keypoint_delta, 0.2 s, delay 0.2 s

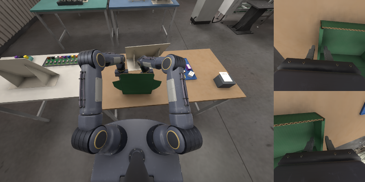R 125 711 508, 36 90 -24, 93 -34 10, 39. L -131 702 503, 1 97 -26, 100 0 1, 30. Base. Head 0 60. Camera 775, 0 87 49, 100 0 0

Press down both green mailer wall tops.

R516453502494494502423527492 L501463502470499499530499499 B500500500
